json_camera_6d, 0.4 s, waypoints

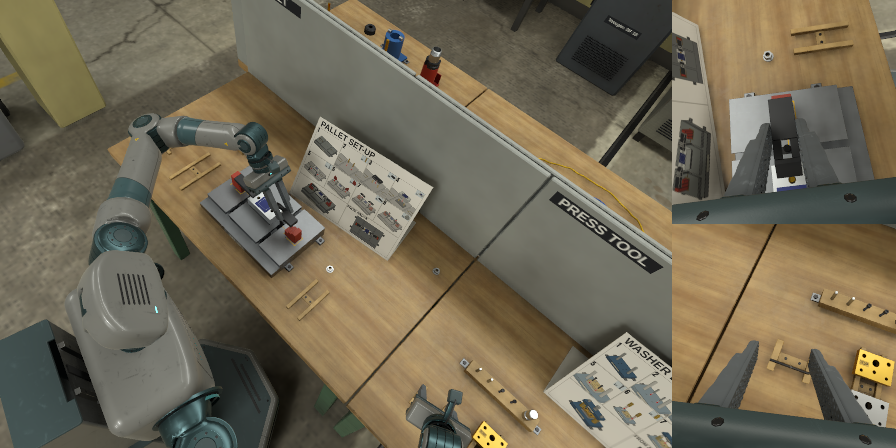R 241 426 1011, 20 5 98, 84 50 -19, 62. L -158 -35 1273, 26 75 61, -69 59 -42, 30. Base. Camera 1239, 10 -50 -86
{"right": {"position": [0.241, 0.426, 1.011], "rotation": [0.499, -0.865, -0.060, 0.844, 0.500, -0.192], "gripper": 0.062}, "left": {"position": [-0.158, -0.035, 1.273], "rotation": [0.675, 0.306, -0.672, -0.689, 0.587, -0.425], "gripper": 0.030}, "base": [0.000, 0.000, 0.000]}

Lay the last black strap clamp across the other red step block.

{"right": {"position": [0.241, 0.426, 1.011], "rotation": [0.499, -0.865, -0.060, 0.844, 0.500, -0.192], "gripper": 0.062}, "left": {"position": [-0.159, -0.031, 1.280], "rotation": [0.674, 0.305, -0.673, -0.689, 0.587, -0.425], "gripper": 0.000}, "base": [0.000, 0.000, -0.001]}
